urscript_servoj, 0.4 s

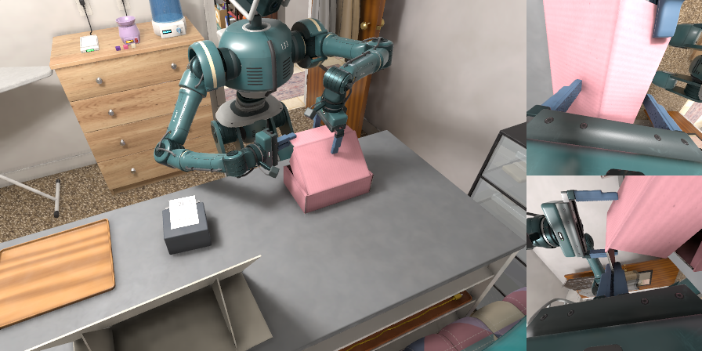R joints 31 41 -29 102 133 -68 18, 414 -81 174, -15 99 -1, 5 0 -100, 2. L joints 99 13 -88 80 105 -100 -28, 454 18 166, -15 2 -99, -98 11 15, 110. Torso joints 365. Base. Camera 1166 -550 805, -67 33 -66, 46 89 -3
servoj([0.5445, 0.7107, -0.5034, 1.7811, 2.3192, -1.1945, 0.3063]) # right
rq_move(250) # right
servoj([1.7276, 0.2336, -1.5297, 1.3997, 1.8407, -1.7464, -0.4862]) # left
rq_move(0) # left
set_torso([0.365])
set_base([0.000, 0.000, 0.0000])

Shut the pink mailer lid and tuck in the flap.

servoj([0.5349, 0.7096, -0.4936, 1.7962, 2.2206, -1.2019, 0.0416]) # right
rq_move(254) # right
servoj([1.7155, 0.2231, -1.5351, 1.3845, 1.8345, -1.7409, -0.4970]) # left
set_torso([0.364])
set_base([0.000, 0.000, -0.0001])
